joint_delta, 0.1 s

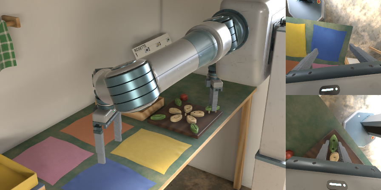R joints 55 62 -111 135 38 -70 46, 292 -302 57, 0 -1 -100, -64 77 0, 35. L joints 73 93 -97 134 -106 73 -121, 337 472 222, 0 0 -100, -27 96 0, 128. Torso joints 882. Base. Camera -330 1215 890, 52 -74 -43, -82 -57 -2

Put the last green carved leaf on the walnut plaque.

R498499500496498503499465 B500500500
